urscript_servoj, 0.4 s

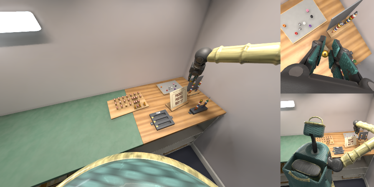R joints 132 45 44 106 90 64 -103, 811 -310 251, 38 -15 -91, -39 -92 0, 19. Torso joints 664. Base. Camera 133 11 668, 73 10 -68, 14 -99 0
servoj([2.3078, 0.7899, 0.7723, 1.8449, 1.5757, 1.1120, -1.7989])
rq_move(212)
set_torso([0.664])
set_base([0.000, 0.000, 0.0000])

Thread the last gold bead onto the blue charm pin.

servoj([2.3616, 1.0373, 0.7365, 1.9301, 1.5337, 1.0710, -2.1953])
rq_move(218)
